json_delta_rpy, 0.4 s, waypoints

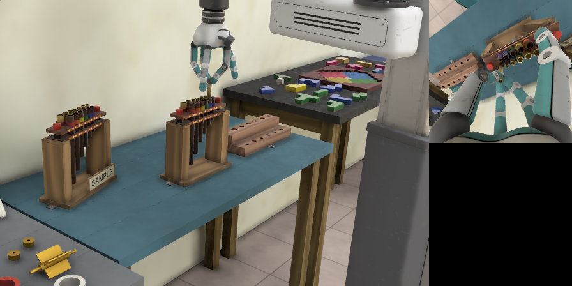R 530 46 864, 0 0 -100, 93 37 0, 5, tips 0 -9 145, 89 -28 145, 6 9 146, -6 9 146, -89 -29 145. Base. Camera -609 1001 1223, 71 -61 -34, -64 -77 5

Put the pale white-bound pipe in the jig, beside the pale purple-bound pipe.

{"arm": {"position": {"x": -0.5, "y": 1.4, "z": -6.9}, "rotation": {"roll": -0.1, "pitch": 0.0, "yaw": 0.0}, "grip": 0.00, "thumb": {"thumb_x": 0.0, "thumb_y": 12.4, "thumb_z": -7.5}, "index": {"index_x": 0.1, "index_y": -0.1, "index_z": -0.1}, "middle": {"middle_x": -7.7, "middle_y": -9.2, "middle_z": -7.0}, "ring": {"ring_x": 8.0, "ring_y": -10.1, "ring_z": -7.2}, "little": {"little_x": -0.4, "little_y": -0.2, "little_z": -0.3}}}
